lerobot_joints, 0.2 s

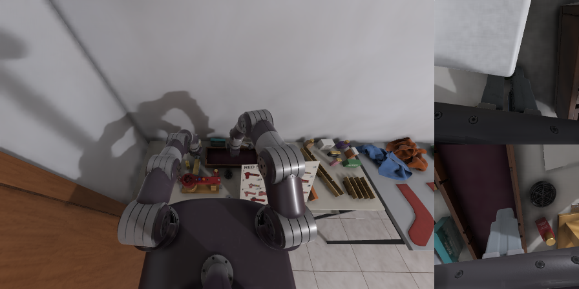R joints -11 54 32 70 0 24 -78, 486 -103 900, 0 0 -100, -100 1 0, 0. L joints -5 95 6 45 0 33 164, 546 150 774, 0 0 -100, -36 -93 0, 14. Torso joints 863. Base. Head 0 56. Camera 15 0 1727, 56 0 -83, 0 -100 0
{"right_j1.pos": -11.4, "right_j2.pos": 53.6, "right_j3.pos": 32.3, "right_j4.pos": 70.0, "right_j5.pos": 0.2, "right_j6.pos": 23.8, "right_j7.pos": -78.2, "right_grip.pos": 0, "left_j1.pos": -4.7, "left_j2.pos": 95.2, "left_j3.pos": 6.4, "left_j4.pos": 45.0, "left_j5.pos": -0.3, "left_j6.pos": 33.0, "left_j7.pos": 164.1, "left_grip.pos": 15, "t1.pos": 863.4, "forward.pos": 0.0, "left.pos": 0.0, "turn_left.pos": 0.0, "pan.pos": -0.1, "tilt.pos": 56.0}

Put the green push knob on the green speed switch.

{"right_j1.pos": -11.4, "right_j2.pos": 53.6, "right_j3.pos": 32.3, "right_j4.pos": 70.0, "right_j5.pos": 0.2, "right_j6.pos": 23.7, "right_j7.pos": -78.2, "right_grip.pos": 0, "left_j1.pos": -4.7, "left_j2.pos": 94.5, "left_j3.pos": 6.7, "left_j4.pos": 45.7, "left_j5.pos": -0.3, "left_j6.pos": 32.8, "left_j7.pos": 164.1, "left_grip.pos": 10, "t1.pos": 863.5, "forward.pos": 0.1, "left.pos": 0.0, "turn_left.pos": 0.0, "pan.pos": -0.1, "tilt.pos": 56.0}
